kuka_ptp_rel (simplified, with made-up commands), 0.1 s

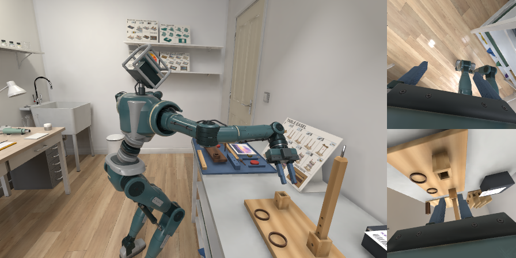R joints 81 98 -82 79 -131 99 -78, 223 -777 144, -39 -58 -72, 83 -56 1, 29. L joints 101 82 -91 128 98 -97 46, 330 332 135, 0 0 -100, 0 -100 0, 110. Torso joints 316. Base. Camera -469 -1020 514, 63 72 -28, 76 -65 3

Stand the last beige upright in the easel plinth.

R: PTP_REL {A1 0.32, A2 -0.52, A3 0.62, A4 1.91, A5 3.76, A6 1.07, A7 2.28}
